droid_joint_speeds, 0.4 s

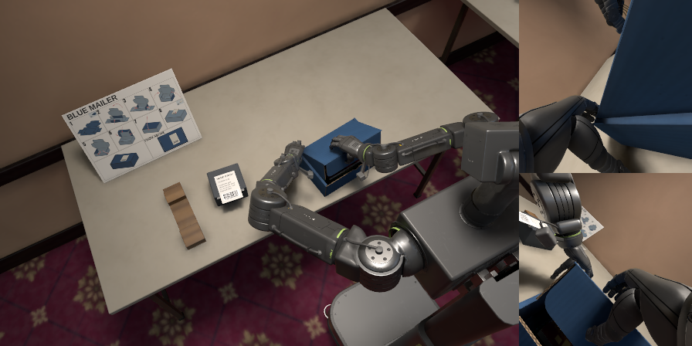R joints 53 30 -85 112 -1 -68 76, 506 5 911, 35 10 -93, 89 28 36, 57, tips 12 4 104, 17 73 105, 3 74 105, -10 74 102, -23 76 92. L joints 77 31 -121 74 25 -4 66, 605 108 822, 16 -14 -98, -73 65 -22, 81, tips 13 11 103, 18 -92 103, 3 -90 105, -11 -90 102, -24 -88 86. Torso joints 773. Base. Camera -85 491 2112, 48 -15 -87, -45 -89 -9

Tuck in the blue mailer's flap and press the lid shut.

[0.00, 0.00, 0.00, 0.00, 0.00, 0.00, 0.00, 0.49, 0.000, 0.000, 0.000, 0.000, 0.000, 0.000, 0.000, 0.000, 0.000, 0.000, 0.000, 0.000, 0.000, 0.000, 0.000, 0.00, 0.00, 0.00, 0.00, 0.00, 0.00, 0.00, 0.01, 0.000, 0.000, 0.000, 0.000, 0.000, 0.000, 0.000, 0.000, 0.000, 0.000, 0.000, 0.000, 0.000, 0.000, 0.000, 0.000, 0.000, 0.000, 0.000]
